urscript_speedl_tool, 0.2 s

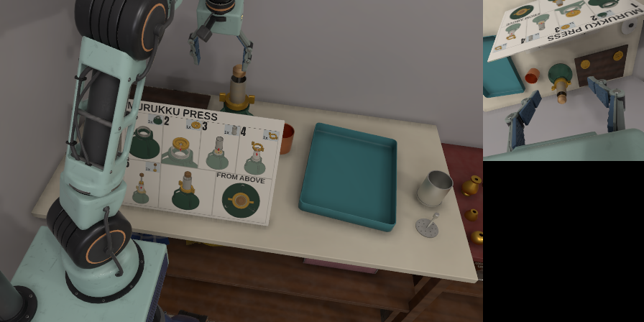R -13 609 877, 2 97 23, -99 -1 13, 110. Base. Camera 964, 5 75 67, 100 -6 0

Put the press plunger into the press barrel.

speedl(in_tool([0.020, 0.006, 0.006, 0.00, 0.00, 0.00]), a=5)
rq_move(52)
set_base([0.000, 0.000, 0.00])
